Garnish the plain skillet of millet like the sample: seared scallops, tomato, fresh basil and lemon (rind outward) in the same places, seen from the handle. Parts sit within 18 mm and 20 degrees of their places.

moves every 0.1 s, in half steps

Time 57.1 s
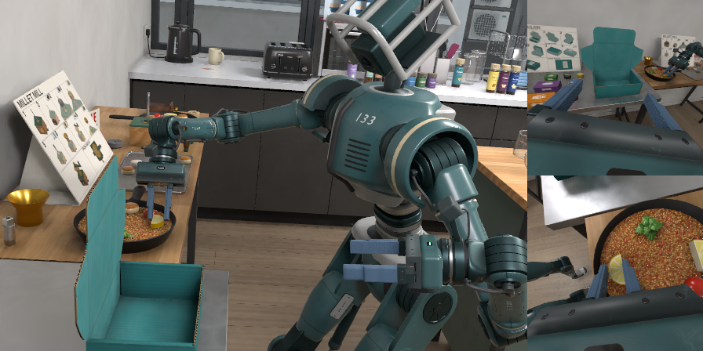C520 R449642558504585447400500492026e482609652 L537598444404517522524514596110e621640477

hold
R500500500500500500515
R500500500500500500507
hold
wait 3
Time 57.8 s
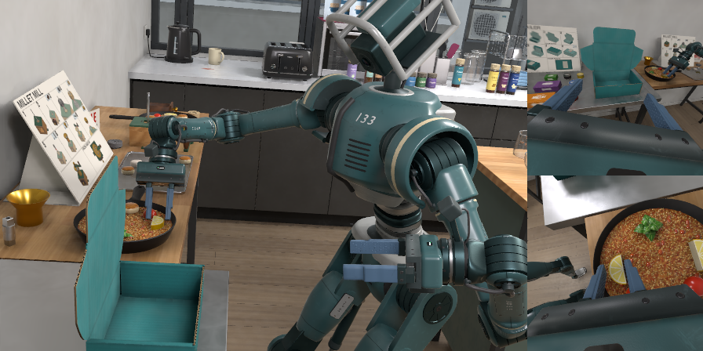C520 R449642558504585447400500492033e482609652 L537598444404517522524514596110e621640477

R500480500
R499458506500502500500
R496444532500510500500
R492446562502518500519
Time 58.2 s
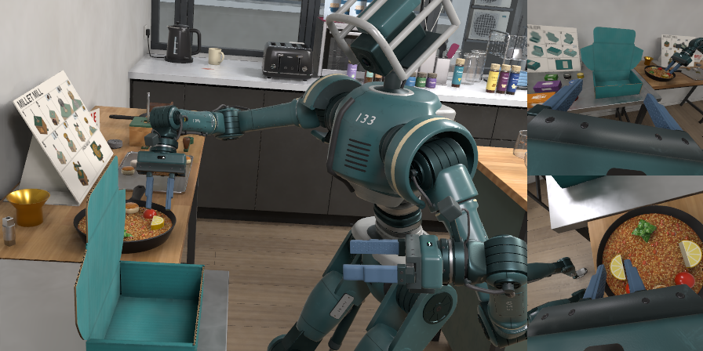C520 R449635561503585447400500496033e482606654 L537598444404517522524514596110e621640477

R485460587502524500500
R482478602502528498500
R483492609500530498500e546474585
R483496609500532500500e553468584
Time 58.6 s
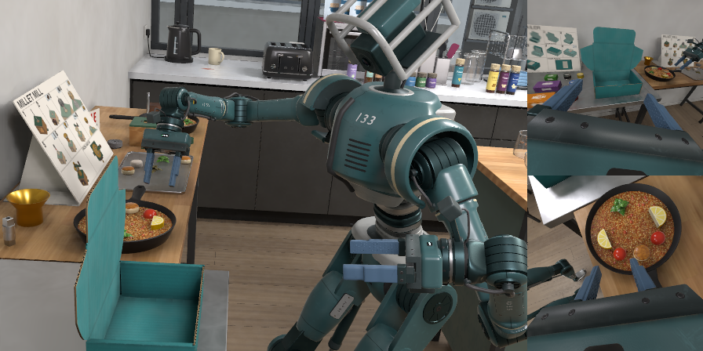C520 R445629582492585449401500516052e490601671 L537598444404517522524514596110e621640477

R483498607500536500500
R483500605500536500500
R483504605500536500500
R482504602500538500500
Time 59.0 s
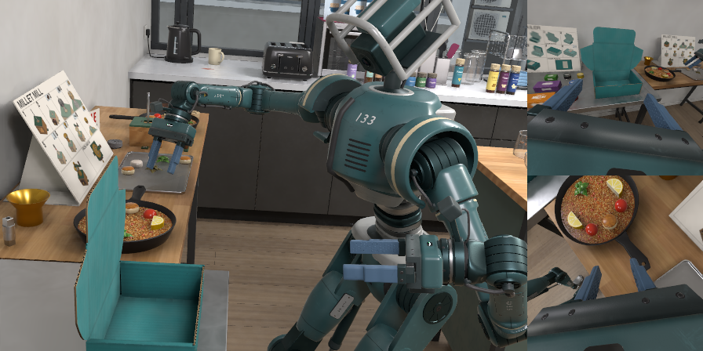C520 R441629606478585453410500543052e503594687 L537598444404517522524514596110e621640477

R483504597500536500500
R483506597500536500500
R483508597500538500500
R485508599500538500500
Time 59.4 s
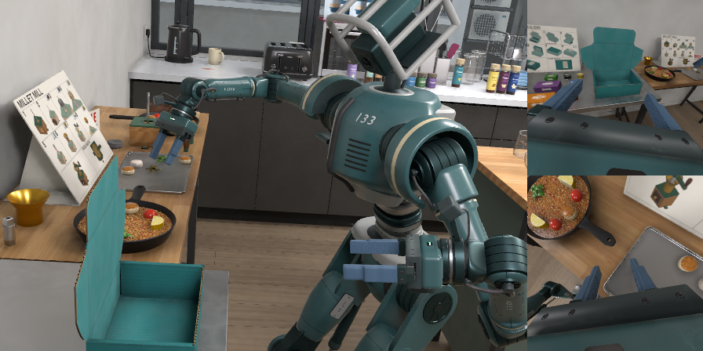C520 R438630627465585461425500567052e516585696 L537598444404517522524514596110e621640477

R485508599500536502500
R484508601498536502500
R484510603498536502500
R483512605500536502500
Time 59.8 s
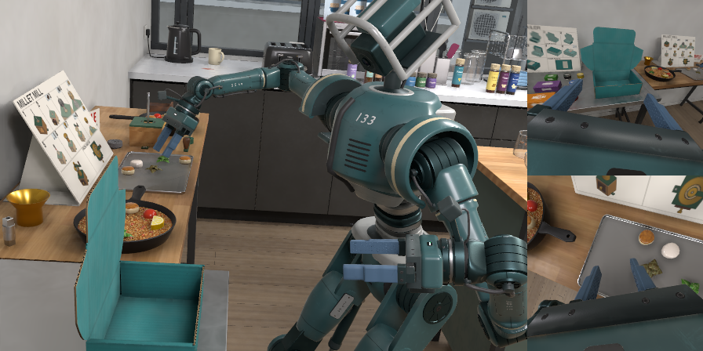C520 R435632647456584469444501583052e526577700 L537598444404517522524514596110e621640477

R481514606500536502500
R483516609499536504500
R483520609499534504500
R484524603499530504500
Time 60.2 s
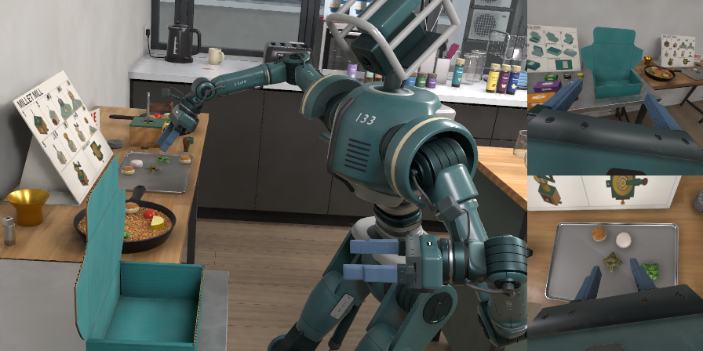C520 R431635670447583482468500595052e531572701 L537598444404517522524514596110e621640477

R487530587500524502500
R491532566502516502500
R494530540502510502500
R496524520500508500500
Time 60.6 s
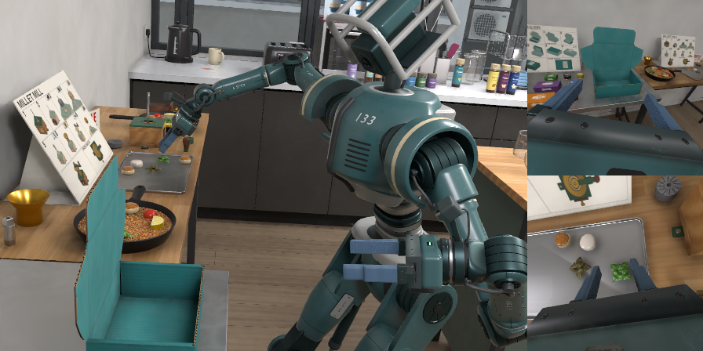C520 R428642688443582491484500599052e530572701 L537598444404517522524514596110e621640477

R498514508500504500500
hold
hold
hold
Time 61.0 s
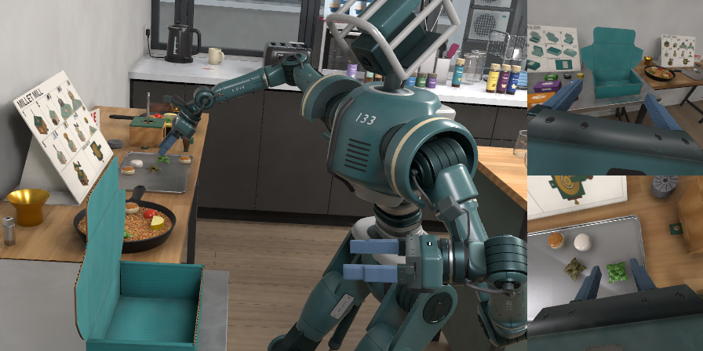C520 R428644689443582492486500599052e530572701 L537598444404517522524514596110e621640477

R502508498
R502516498
R502524498
R500528500
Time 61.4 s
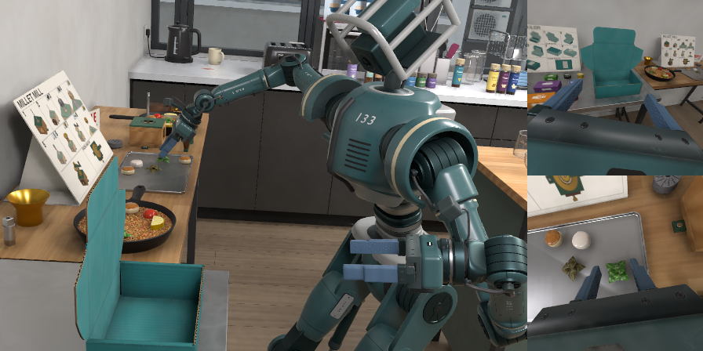C520 R429647689443582492486500599052e529573701 L537598444404517522524514596110e621640477

R500522500
R500514500
hold
R500502500
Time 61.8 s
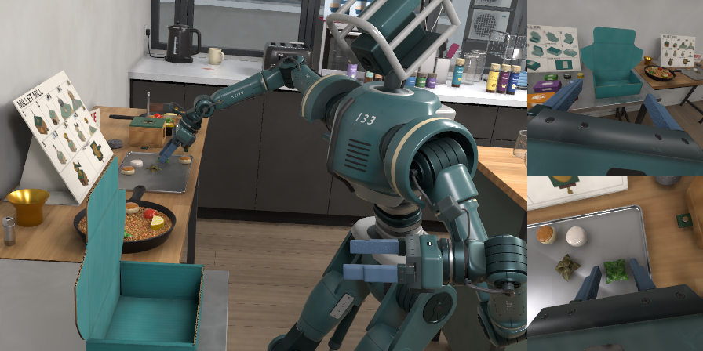C520 R429651689443582492486500599052e528574700 L537598444404517522524514596110e621640477

R500500500500500500481
hold
hold
hold
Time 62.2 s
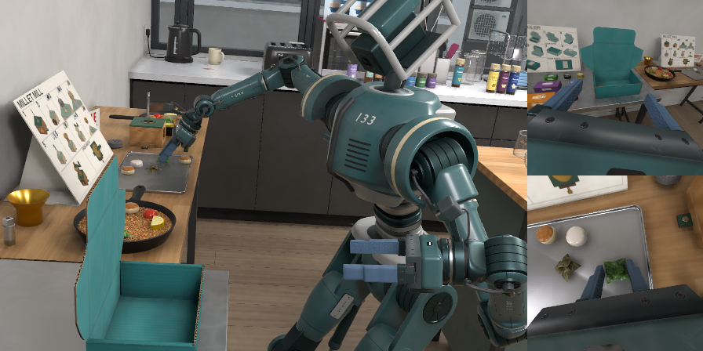C520 R429651689443582492486500599039e528574700 L537598444404517522524514596110e621640477

hold
hold
R500480500
R501458494e514492503
R502444470500496498500e514492503
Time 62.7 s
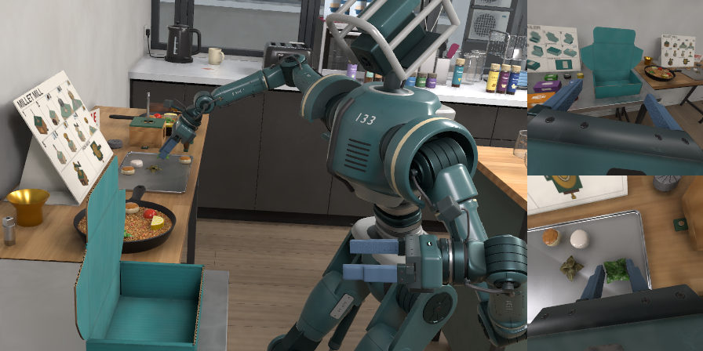C520 R429646688443582492486500599039e529573701 L537598444404517522524514596110e621640477

R501440441500492498500e506494501
R501450413500488498500e494502499
R500468398500486498500e482514497
R499480392500484498500e473524495
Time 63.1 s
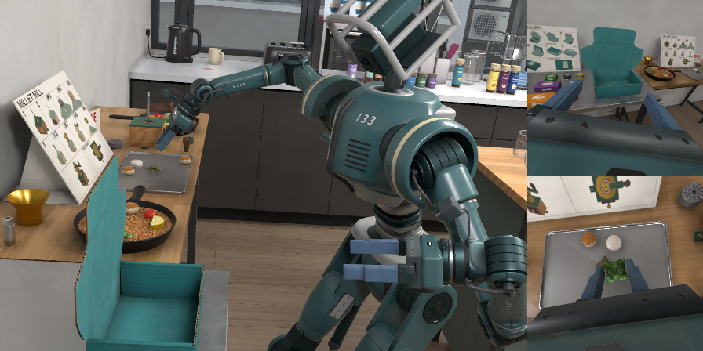C520 R429636671445583488478500598039e529573701 L537598444404517522524514596110e621640477

R501484390498484498500e465530491
R502486388498482498500
R501490390500482498500
R499492390500482498500
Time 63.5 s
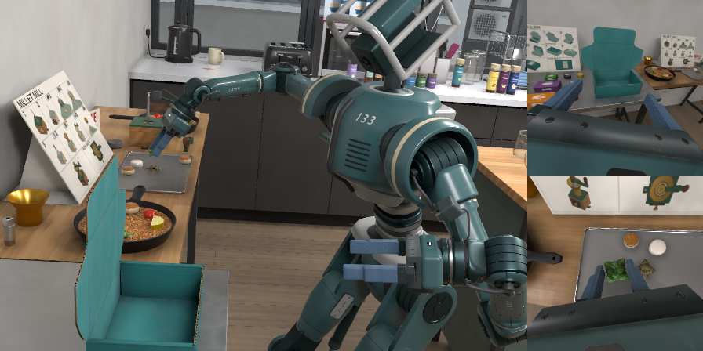C520 R429633650448583482467500594039e520581698 L537598444404517522524514596110e621640477

R499492390500480500500
R502492388500480500500
R501496390500480500500
R500496388498480500500e438540451
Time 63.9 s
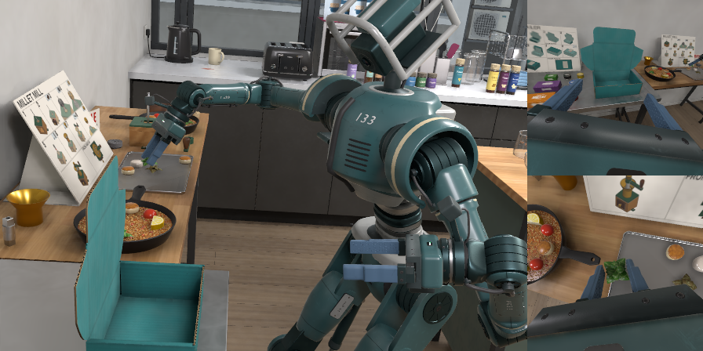C520 R429631622452584474452500588039e507593690 L537598444404517522524514596110e621640477

R501496390498480500500
R501496390500480502500
R502500388500482502500
R501502390498482502500
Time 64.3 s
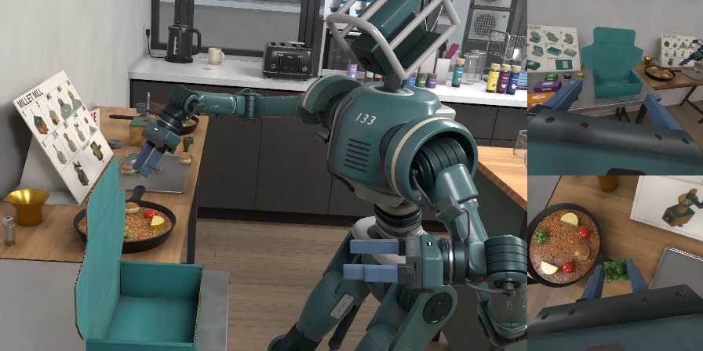C520 R429630598456583467439500580039e494600677 L537598444404517522524514596110e621640477

R501504390498482502500
R501506390500484502500
R501510390498484502500
R501518394498486502500
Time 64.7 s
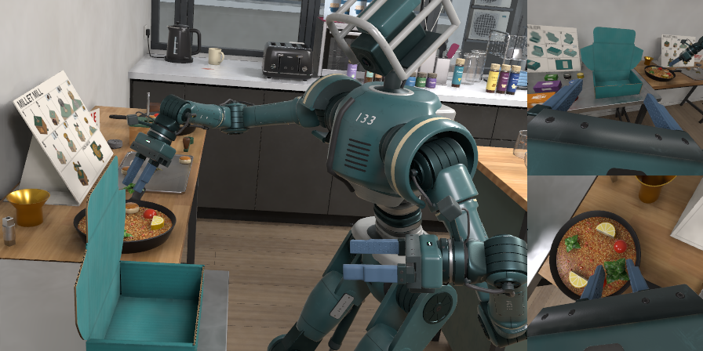C520 R429632573460583460430500571039e484606660 L537598444404517522524514596110e621640477

R501526402498488502500
R502540429498492502500
R500550459498494502500
R501544486
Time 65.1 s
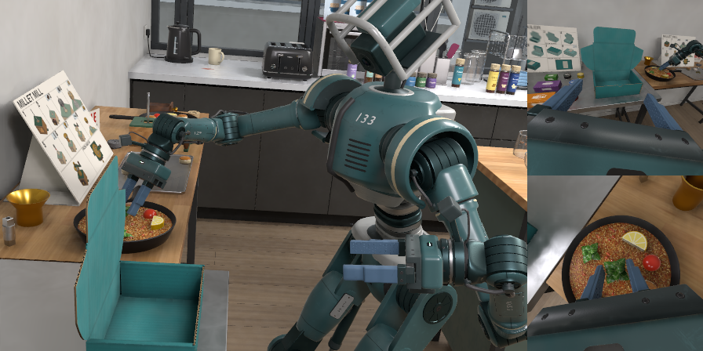C520 R429639558462582457425500566039e481610648 L537598444404517522524514596110e621640477

R500530498
R500516500
hold
hold
hold
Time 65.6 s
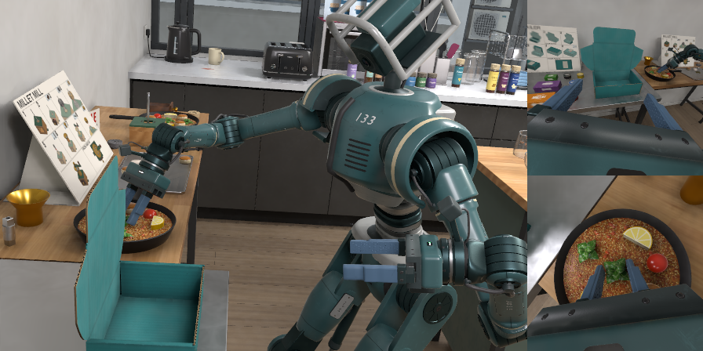C520 R429644557462582456424500566039e482612648 L537598444404517522524514596110e621640477

R502500500502500500514
R500500500502500500507
R500500500
hold
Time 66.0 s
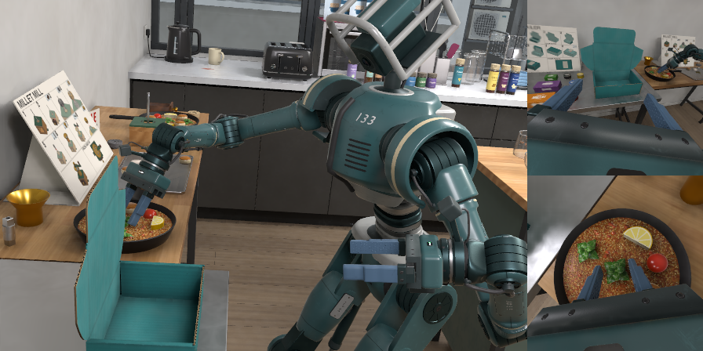C520 R429644557462582457424500566046e482612648 L537598444404517522524514596110e621640477

hold
hold
R500480500
R501460504
R502446529500508498500
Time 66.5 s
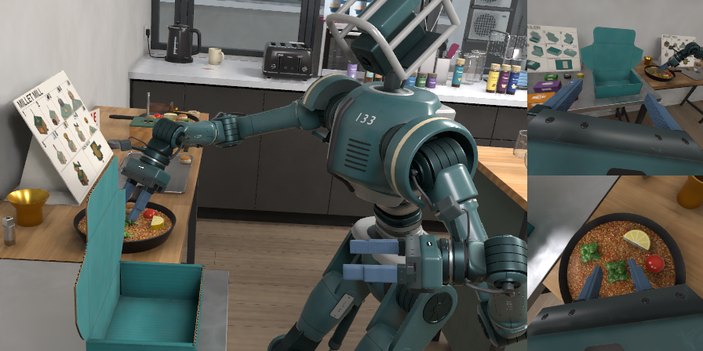C520 R429641557462582457424500566046e481610648 L537598444404517522524514596110e621640477

R507444558500516498504
R510458584500520498500
R513478600503524496500e526476576
R514490607503528496500
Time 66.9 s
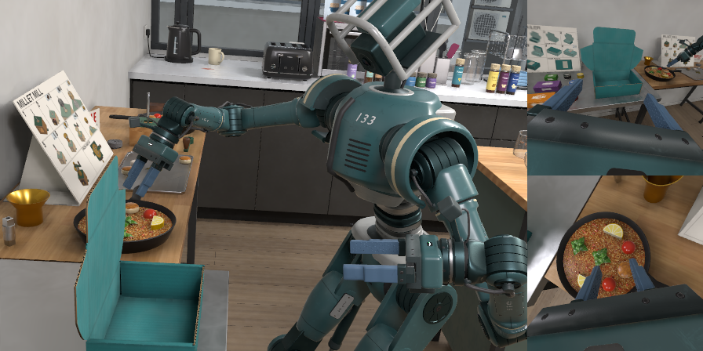C520 R431631574458583464435500576050e484605661 L537598444404517522524514596110e621640477

R512494606503530496500
R511498608503532496500
R513500611503534496500
R513502609501534496500
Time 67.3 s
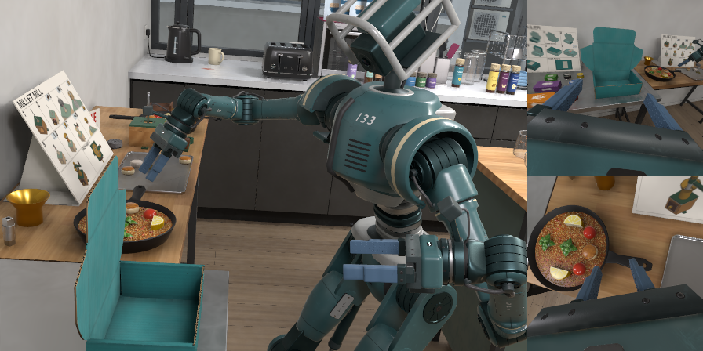C520 R434630598452584476456500590050e494601677 L537598444404517522524514596110e621640477

R514504607501534496500
R514504607502534498500
R514504605502536498500
R512506604500536498500
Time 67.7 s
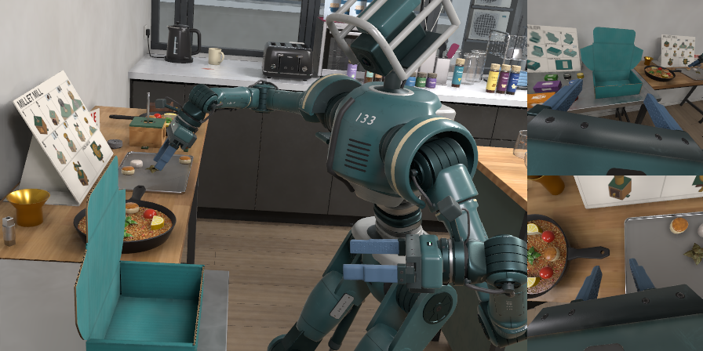C520 R438631622448585490481500598050e507593690 L537598444404517522524514596110e621640477

R512506606500536498500
R514508607500536498500
R516508607500536498500
R515510609500534500500
